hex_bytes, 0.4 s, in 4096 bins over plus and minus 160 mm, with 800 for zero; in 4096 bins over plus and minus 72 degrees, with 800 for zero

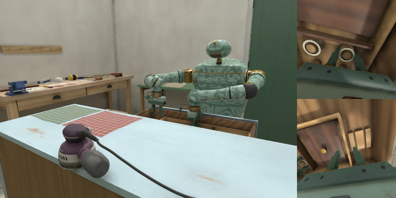R 48 389 1242, 1 100 0, -83 1 56, 41. L 270 464 1148, 0 100 -1, 56 1 83, 43. Base. Camera 486, -1 22 97, 100 2 0

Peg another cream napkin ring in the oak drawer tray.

800800800800800800A0E7F88097FF80080080084F800800800
